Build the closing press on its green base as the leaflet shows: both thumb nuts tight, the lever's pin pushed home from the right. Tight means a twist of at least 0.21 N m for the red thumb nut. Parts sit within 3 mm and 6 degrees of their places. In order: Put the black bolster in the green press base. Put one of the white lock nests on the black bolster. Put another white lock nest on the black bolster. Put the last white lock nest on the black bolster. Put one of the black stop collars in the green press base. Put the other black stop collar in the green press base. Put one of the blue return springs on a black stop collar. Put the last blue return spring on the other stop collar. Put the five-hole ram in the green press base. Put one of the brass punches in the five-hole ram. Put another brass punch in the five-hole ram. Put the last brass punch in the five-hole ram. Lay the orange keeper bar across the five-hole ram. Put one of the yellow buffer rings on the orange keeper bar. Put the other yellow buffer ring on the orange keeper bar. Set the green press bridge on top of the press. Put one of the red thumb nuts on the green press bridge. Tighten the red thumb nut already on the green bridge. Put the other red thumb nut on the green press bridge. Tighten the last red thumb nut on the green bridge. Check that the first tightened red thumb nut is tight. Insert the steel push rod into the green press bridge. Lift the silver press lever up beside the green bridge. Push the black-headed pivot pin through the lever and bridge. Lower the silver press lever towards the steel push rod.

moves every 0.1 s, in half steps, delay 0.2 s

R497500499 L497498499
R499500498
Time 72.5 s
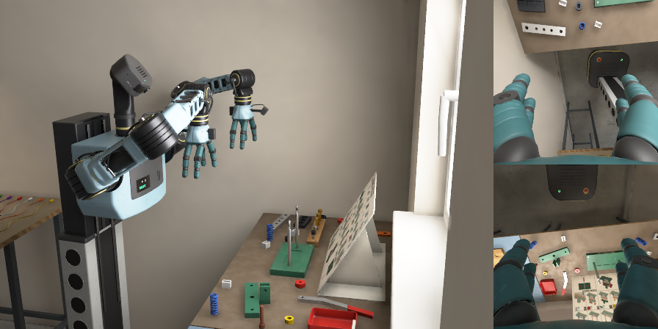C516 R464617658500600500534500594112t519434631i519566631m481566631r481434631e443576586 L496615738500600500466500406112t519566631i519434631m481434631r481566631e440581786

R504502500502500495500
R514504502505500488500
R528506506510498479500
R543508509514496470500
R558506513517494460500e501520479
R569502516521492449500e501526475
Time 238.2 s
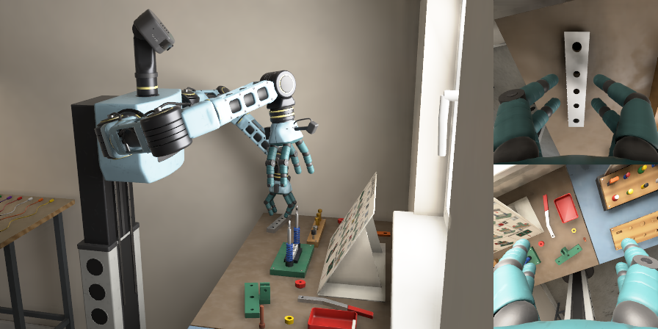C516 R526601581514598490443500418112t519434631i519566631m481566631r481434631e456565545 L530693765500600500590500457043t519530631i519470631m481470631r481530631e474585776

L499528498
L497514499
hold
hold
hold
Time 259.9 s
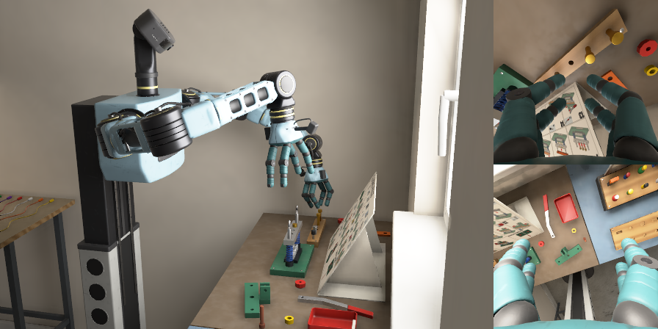C516 R526601581514598490443500418112t519434631i519566631m481566631r481434631e456565545 L564675738511598482580502560026t518521631i519479631m481479631r481521631e491587766

L502502504
hold
hold
L497502499
L496518497
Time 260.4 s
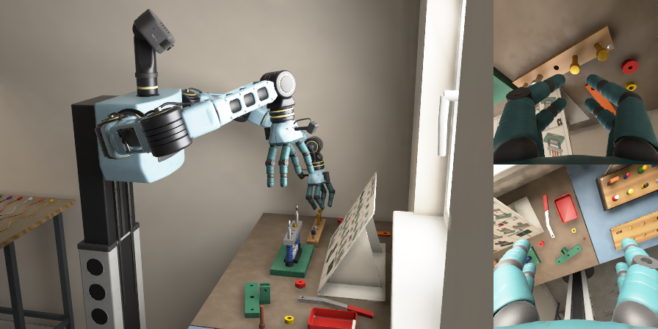C516 R526601581514598490443500418112t519434631i519566631m481566631r481434631e456565545 L567677743514598485570500571026t518521631i519479631m481479631r481521631e492588765

L495536496
L495544496
L495540496
L496526497
hold
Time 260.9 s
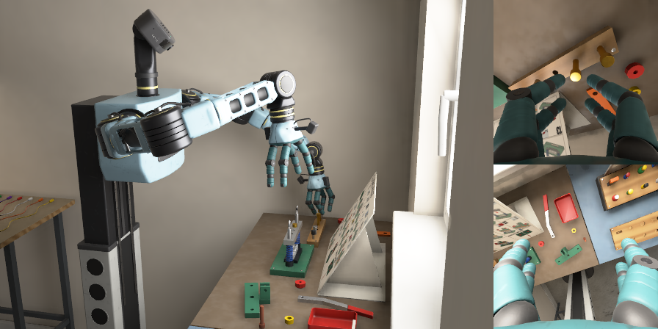C516 R526601581514598490443500418112t519434631i519566631m481566631r481434631e456565545 L567683742514598485570501571026t518521631i519479631m481479631r481521631e493590763

L497504499
hold
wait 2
Lt500495500i500504500m500504500r500495500
hold
Lt500495500i500504500m500504500
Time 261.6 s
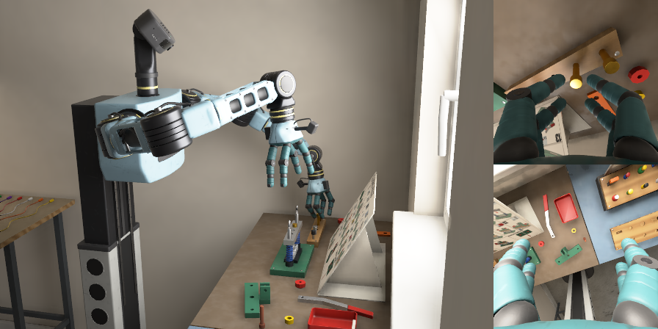C516 R526601581514598490443500418112t519434631i519566631m481566631r481434631e456565545 L567686742514598485570500571026t518521631i519479631m481479631r481521631e494592762

Lt500495500i500504500m500504500r500495500
Lt500495500i500504500m500504500r500495500
Li500504500m500504500
Lt500498499i500502499m500502499r500498499
Lt500494497i500509497m500507497r500493497
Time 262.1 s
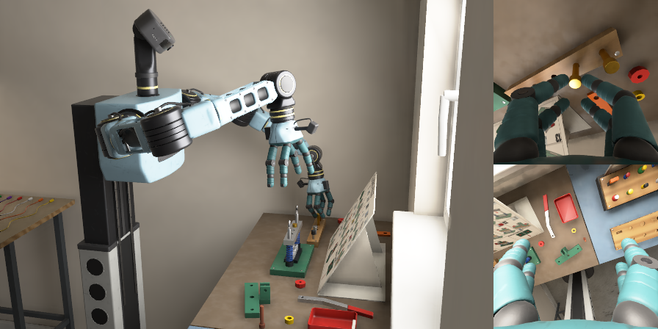C516 R526601581514598490443500418112t519434631i519566631m481566631r481434631e456565545 L567686742515598485570500571014t518514631i519484631m481484631r481514631e494592762

Lt500490495i500515493m500513494r500487494
Li500516493m500513494r500487494
L497484499t500490496i500517493m500510496r500490495
L497462499
L497442481500498500500
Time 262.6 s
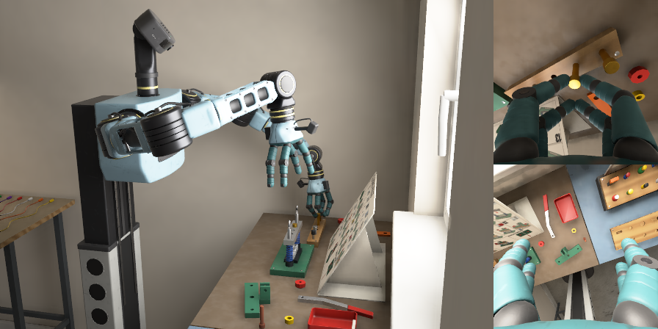C516 R526601581514598490443500418112t519434631i519566631m481566631r481434631e456565545 L567686742514598485570500571010t518512630i519486630m481493627r481505628e494591762

L495432451500494500500
L494428415500492500500
L492430385500490500500
L492432367500488500500
L488432360500488500500e531476473
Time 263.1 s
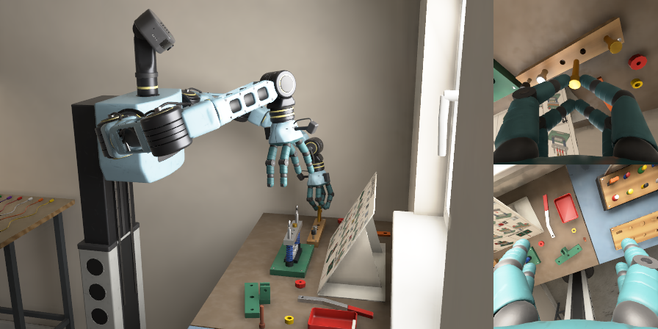C516 R526601581514598490443500418112t519434631i519566631m481566631r481434631e456565545 L566676736515598486569500573010t518512630i519486630m481493628r481505628e492587764

L479434360500488500500e536478466
L465434363500488500500e533476467
L445438368500490500500e525476474
L425440377498490501500
L410448382498492501500
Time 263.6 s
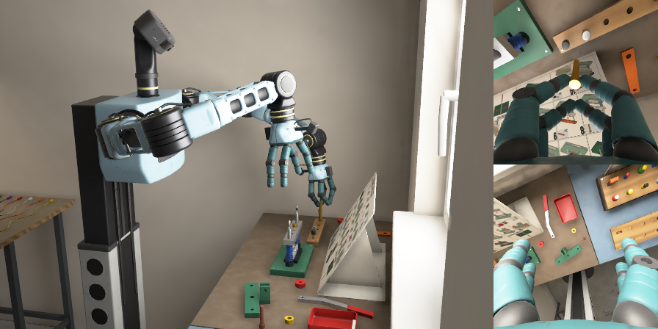C516 R526601581514598490443500418112t519434631i519566631m481566631r481434631e456565545 L563661706517598488562499579010t518512630i519486630m481493628r481505628e498582759

L403458386498492501500
L406476389501490502500
L421500390499486503500
L441518402498486501500e543502435
L460526422498486501500e536506439
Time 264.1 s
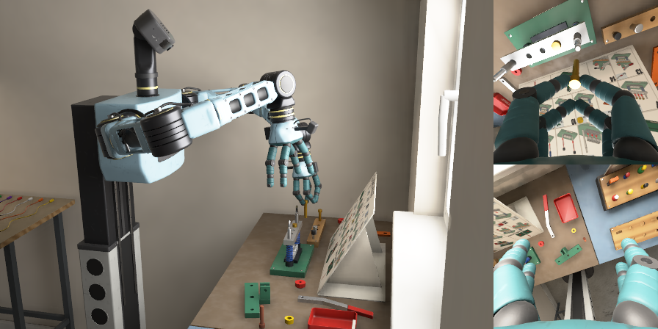C516 R526601581514598490443500418112t519434631i519566631m481566631r481434631e456565545 L547653685518598489557499582010t518512630i519486630m481493628r481505628e501579755

L475522448
hold
hold
hold
hold
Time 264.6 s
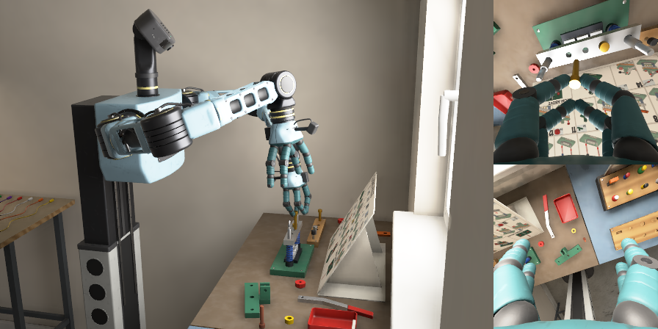C516 R526601580514598490443500418112t519434631i519566631m481566631r481434631e456565545 L539657669518598490550500587010t518512630i519486630m481493628r481505628e508580745

hold
hold
L495500498
L489502497
L487502496
L484502495498498501500
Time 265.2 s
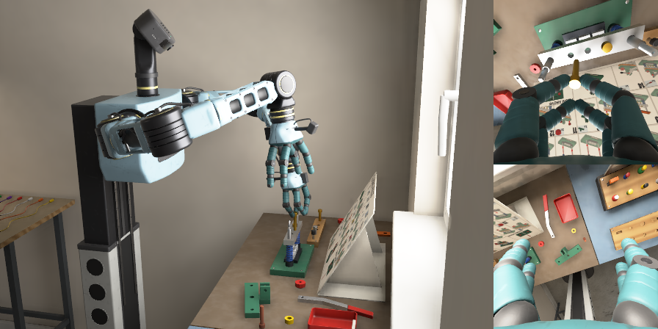C516 R526601581514598490443500418112t519434631i519566631m481566631r481434631e456565545 L539657669518598489550500587010t518512630i519486630m481493628r481505628e508580745

L484502495
L487504496
L492506497
L496508500
L498508501
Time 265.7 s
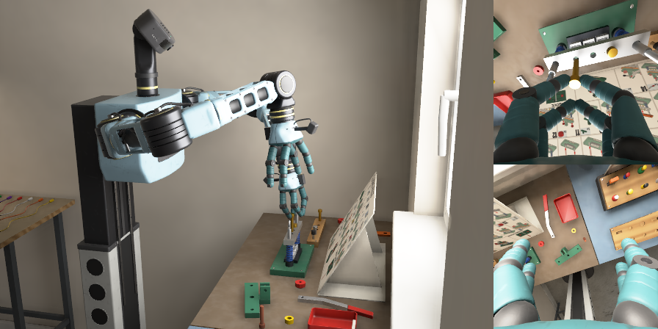C516 R526601581514598490443500418112t519434631i519566631m481566631r481434631e456565545 L537658668518598489549501587010t518512630i519486630m481493628r481505628e508581745

L498510501
L498512501
hold
hold
hold
